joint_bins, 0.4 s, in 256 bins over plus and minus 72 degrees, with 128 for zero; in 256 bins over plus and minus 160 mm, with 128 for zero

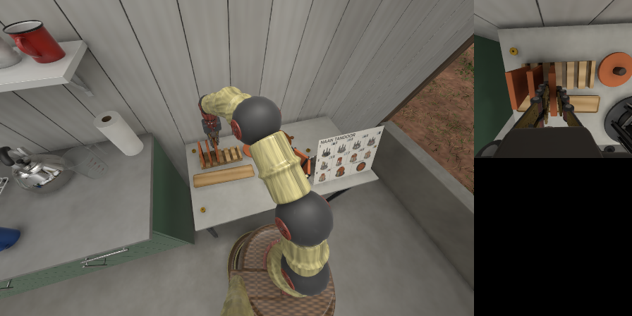R joints -30 29 25 71 0 54 13, 624 343 183, 1 1 -100, 29 -96 0, 14. Torso joints 186. Base. Camera 50 199 923, 54 1 -84, 3 -100 0

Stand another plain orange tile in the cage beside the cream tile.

132 112 127 139 128 134 117 13 128 128 128 128
